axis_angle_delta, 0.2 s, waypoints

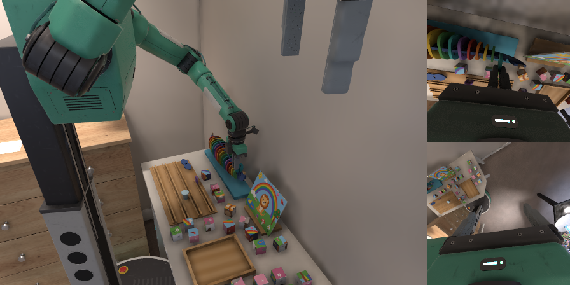R 420 -551 800, 0 0 -100, 0 -100 0, 110. L 485 188 140, 0 0 -100, 25 -97 0, 5. Base. Camera 292 -847 889, 8 85 -52, 99 -11 -2

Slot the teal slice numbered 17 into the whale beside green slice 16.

right position: 0.0 0.0 0.0
left position: -0.1 -0.1 -1.5; rotation: -0.21 -0.98 -0.07 0.1; gripper: 0.0
base: 0.0 0.0 0.0
